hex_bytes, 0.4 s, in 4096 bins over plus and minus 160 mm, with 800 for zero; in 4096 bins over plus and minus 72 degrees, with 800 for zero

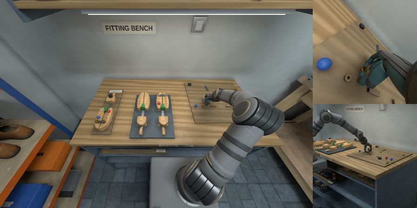R 368 609 534, 0 100 -1, 20 1 98, 6, tips 15 25 90, 15 50 92, 6 37 57. Base. Head 0 49. Camera 622, 0 76 65, 100 0 0

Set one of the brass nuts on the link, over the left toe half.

9B47DB6207FF7FC70FFFF8008008008008008008008017ED800800800800800
